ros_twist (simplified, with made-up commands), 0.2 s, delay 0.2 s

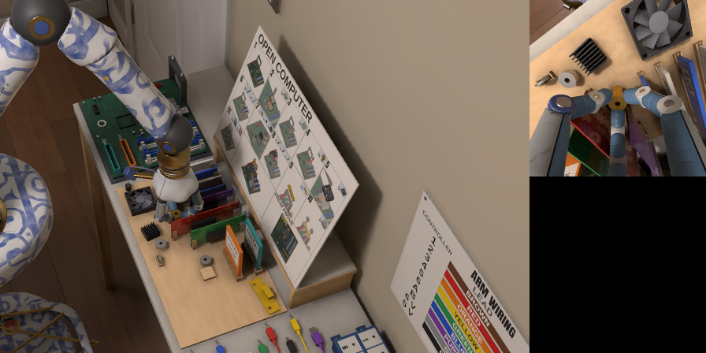R 461 -82 44, 0 0 -100, 86 50 0, 16, tips 0 -16 146, 13 8 146, -14 8 145. Base. Camera 121 -1083 1516, 29 55 -78, 91 -40 6

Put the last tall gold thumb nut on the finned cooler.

twist: {linear: {x: 0.001, y: 0.000, z: 0.093}, angular: {x: 0.00, y: 0.00, z: 0.00}}
gripper: {position: 0.001}
thumb: {thumb_x: 0.000, thumb_y: 0.000, thumb_z: 0.000}
index: {index_x: 0.000, index_y: 0.000, index_z: 0.000}
middle: {middle_x: 0.000, middle_y: 0.000, middle_z: 0.000}
cmd_vel: {linear: {x: 0.000, y: 0.000}, angular: {z: 0.00}}
